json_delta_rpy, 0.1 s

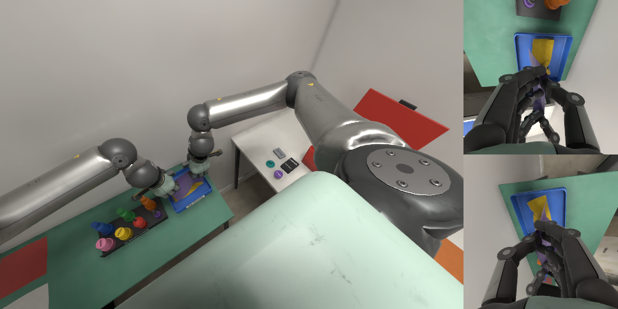R 483 -105 202, 26 14 -95, -96 4 -26, 0, tips 0 -8 145, 23 -1 145, 0 8 149, -23 -4 145. L 479 7 198, 26 -13 -96, 97 4 25, 0, tips 0 8 145, 23 -1 145, 0 -9 148, -23 0 145. Base. Camera 116 -41 808, 48 -32 -82, -55 -83 0

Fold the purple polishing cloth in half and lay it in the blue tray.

{"right": {"position": {"x": 0.2, "y": -0.3, "z": -0.1}}, "left": {"position": {"x": 0.2, "y": -0.3, "z": -0.1}}}
